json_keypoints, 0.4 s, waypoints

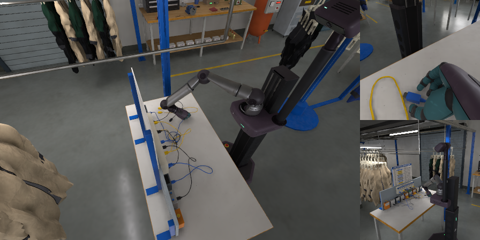R 388 -287 21, -51 -34 -79, -56 83 0, 17, tips 15 24 124, 16 69 126, 6 43 74, -10 41 66, -21 40 59. Base. Camera 792 602 1087, -23 -61 -76, -94 34 1
{"arm": {"points": [449.5, -246.2, 115.5, 398.0, -302.5, 21.1, 377.5, -271.8, 21.2], "thumb": [15.3, 24.1, 124.3], "index": [15.5, 68.9, 125.7], "middle": [6.4, 43.2, 74.5], "ring": [-10.0, 40.5, 66.0], "little": [-21.1, 39.5, 59.0]}, "base": [0.0, 0.0, 0.000]}

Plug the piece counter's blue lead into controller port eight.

{"arm": {"points": [446.9, -247.5, 108.4, 395.6, -303.9, 13.9, 375.0, -273.2, 14.0], "thumb": [14.6, 24.2, 124.3], "index": [15.4, 69.0, 125.7], "middle": [6.4, 43.2, 74.6], "ring": [-10.0, 40.5, 66.1], "little": [-20.9, 39.5, 59.1]}}
